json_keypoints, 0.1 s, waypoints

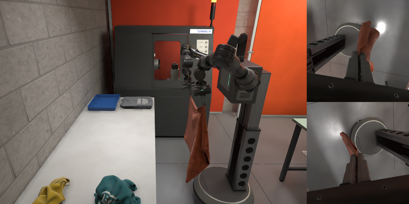R 344 -245 277, -24 0 -97, -97 0 24, 2. L 344 246 387, -23 6 -97, 96 -17 -24, 2. Base. Camera 702 1522 934, -1 -92 -39, -100 1 1
{"right": {"points": [372.1, -245.6, 393.7, 354.6, -245.1, 274.5, 332.9, -245.2, 279.7]}, "left": {"points": [371.4, 238.2, 503.2, 354.3, 243.9, 384.1, 332.9, 247.6, 389.4]}, "base": [0.0, 0.0, 0.000]}

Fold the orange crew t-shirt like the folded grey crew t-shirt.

{"right": {"points": [373.4, -245.8, 393.5, 356.6, -245.4, 274.1, 333.3, -245.4, 279.8]}, "left": {"points": [371.9, 237.8, 503.5, 353.9, 243.6, 384.6, 334.4, 247.1, 389.5]}, "base": [-0.8, 0.0, 0.000]}
